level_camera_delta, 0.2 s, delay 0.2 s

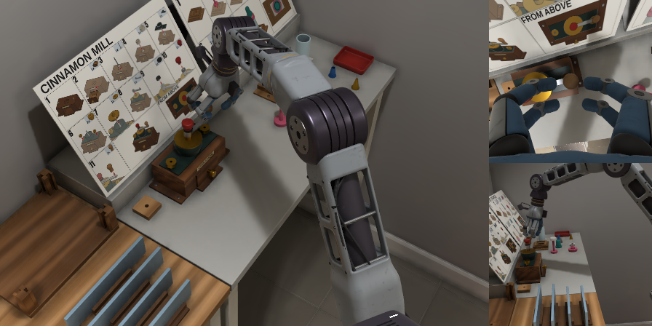R -75 1037 1084, -23 96 13, 73 8 68, 35, tips 18 -26 131, 18 26 131, -18 25 131, -18 -25 130. Camera 1194, 0 75 66, 100 -1 0

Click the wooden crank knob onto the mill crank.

R501497498489500488499t500500500i500500500m500500500r500500500
